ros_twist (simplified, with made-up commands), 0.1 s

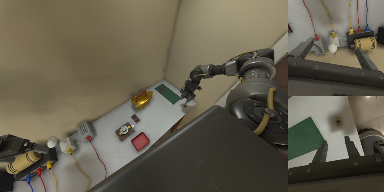R 363 -575 91, 0 -4 -100, -100 6 0, 45. L 410 329 300, 0 0 -100, 26 97 0, 110. Base. Camera 115 -40 760, 54 -32 -78, -51 -86 0

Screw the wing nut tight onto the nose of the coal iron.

right_twist: {linear: {x: -0.029, y: -0.068, z: -0.129}, angular: {x: 0.07, y: -0.03, z: -0.28}}
right_gripper: {position: 0.045}
left_twist: {linear: {x: 0.000, y: 0.000, z: 0.000}, angular: {x: 0.00, y: 0.00, z: 0.00}}
left_gripper: {position: 0.110}
cmd_vel: {linear: {x: 0.000, y: 0.000}, angular: {z: 0.00}}
